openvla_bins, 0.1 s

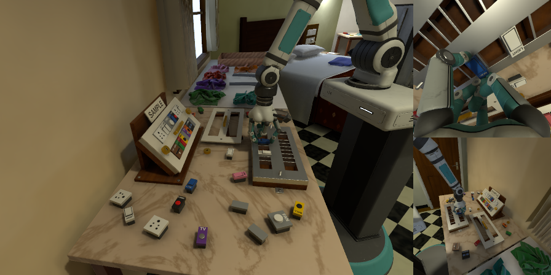R 213 6 860, 1 88 48, -99 -7 15, 35, tips 0 -45 148, -20 7 91, 9 14 147, -8 13 148, 14 4 117. Base. Camera 1294, -5 -86 -51

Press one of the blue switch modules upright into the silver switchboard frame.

128 128 128 128 128 128 32 128 128 128 128 128 128 128 127 128 128 128 128 128 128 128 128 128 128
